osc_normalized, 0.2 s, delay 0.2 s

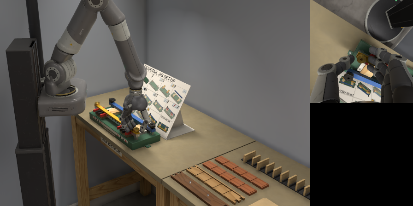R 399 -15 108, 0 0 -100, -84 55 0, 39, tips 0 -32 176, 30 30 178, 0 30 178, -30 30 178. Base. Camera 299 -1865 1053, 9 91 -40, 99 -10 0

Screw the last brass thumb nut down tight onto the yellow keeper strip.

[0.000, 0.000, 0.000, 0.000, 0.000, 0.000, 0.51, 0.000, 0.019, 0.000, 0.000, -0.013, 0.000, 0.000, -0.013, 0.000, 0.000, -0.009, 0.000, 0.000, 0.000, 0.000]
